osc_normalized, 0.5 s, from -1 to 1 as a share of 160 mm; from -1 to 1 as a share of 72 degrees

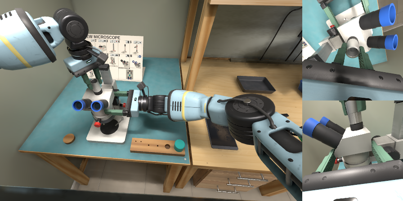R 517 193 216, -1 100 0, 100 1 4, 86. L 536 241 302, 4 1 -100, -79 61 -3, 31. Base. Head 3 47. Camera 135 4 647, 68 3 -73, 5 -100 0

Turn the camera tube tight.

[0.000, 0.000, 0.000, 0.000, 0.000, 0.000, -0.54, -0.002, 0.004, 0.000, 0.029, 0.002, -0.785, 0.53, 0.000, 0.000, 0.000, 0.000, 0.000]
